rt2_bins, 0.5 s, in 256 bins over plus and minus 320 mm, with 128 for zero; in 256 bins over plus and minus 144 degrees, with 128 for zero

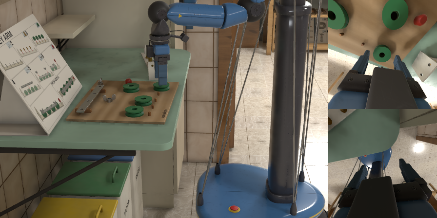R 271 -177 130, 0 0 -100, -4 -100 0, 94. L 353 312 49, 0 0 -100, 25 -97 0, 72. Base. Camera 176 1997 597, 9 -93 -36, -100 -9 -2

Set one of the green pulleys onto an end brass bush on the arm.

0 128 128 128 128 128 128 0 128 128 119 128 128 128 122 128 128 128
